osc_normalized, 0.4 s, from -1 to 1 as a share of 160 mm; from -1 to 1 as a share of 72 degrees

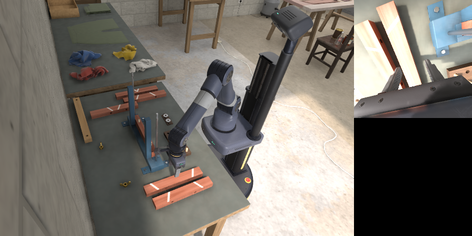R 508 237 844, 3 -1 -100, 0 -100 1, 59. Base. Camera 841 846 1789, -35 -66 -67, -91 41 7

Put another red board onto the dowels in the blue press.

[0.024, 0.108, -0.137, -0.005, 0.016, 0.007, -0.08, 0.000, 0.000, 0.000]
